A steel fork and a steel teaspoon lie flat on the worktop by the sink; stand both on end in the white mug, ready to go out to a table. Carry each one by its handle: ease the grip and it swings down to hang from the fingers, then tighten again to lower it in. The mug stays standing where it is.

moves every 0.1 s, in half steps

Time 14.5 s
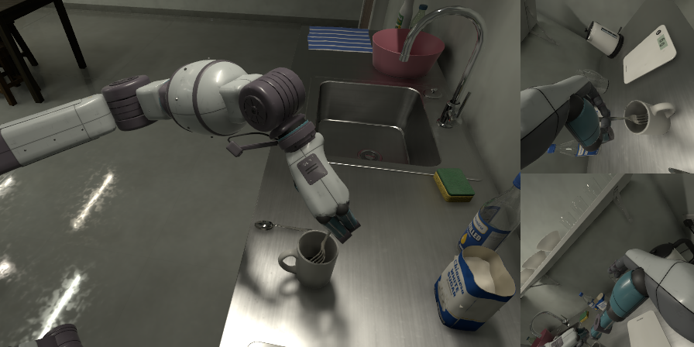C543 R499565259549524584586497450119t521486652i530630654m506630655e444659179 L534619343547588511468505595000t524456633i527432636m508445587e420608428

L500520500499500502500
L500510500
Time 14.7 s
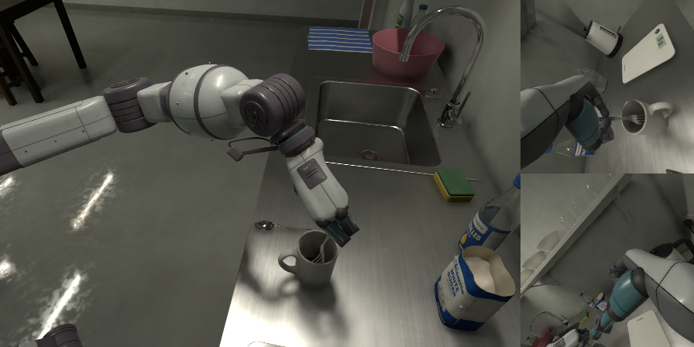C543 R498565259549523584586496450119t521486652i530630654m506630655e444659178 L534621343546588511468505594000t524456633i527432636m508445587e420609428

L500504500
hold
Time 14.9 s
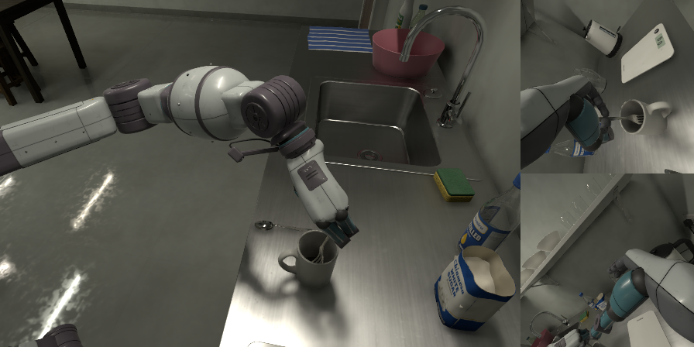C543 R499565259549523584586496450119t521486652i530630654m506630655e444659179 L534622343546588511468505594000t524456633i527432636m508445587e420610428

hold
Lt500499500i500501500
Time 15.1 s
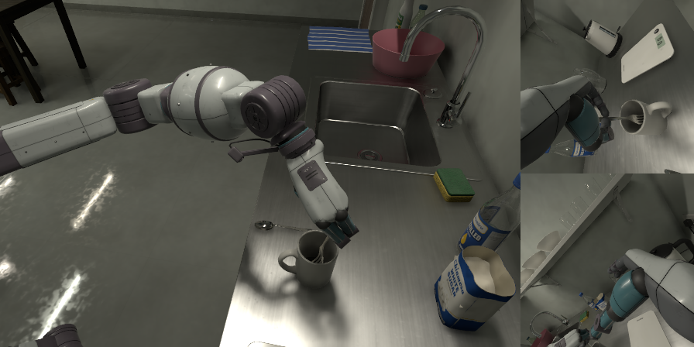C543 R498565259549523584586496450119t521486652i530630654m506630655e444659179 L534622343546588511468505594000t524456633i527432636m508445587e420610428

Lt499500500i500501500
Lt500501500i500499500
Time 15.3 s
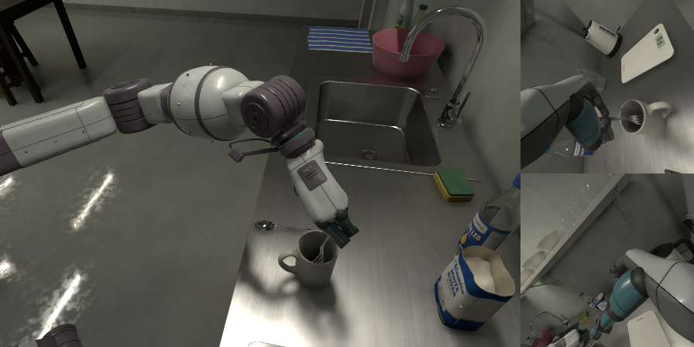C543 R499565259549523584586496450119t521486652i530630654m506630655e444659179 L534622343546588511468505594000t524456634i527432636m508445587e420610428

hold
Lt501502500i500498500
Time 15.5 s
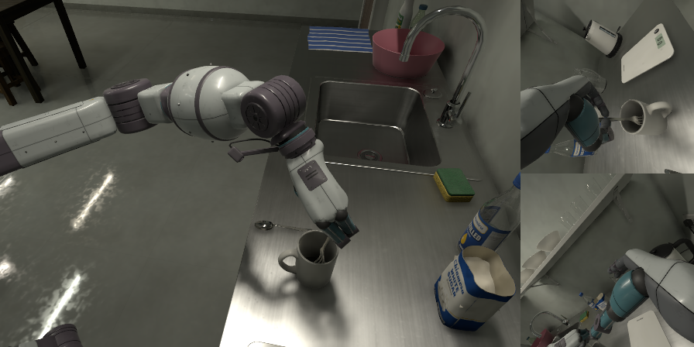C543 R499565259549523584586496450119t521486652i530630654m506630655e444659179 L534622343546588511468505594000t524457634i527432636m508445587e420610428

Lt500502500i499498500
Lt500505500i499493500m500500502
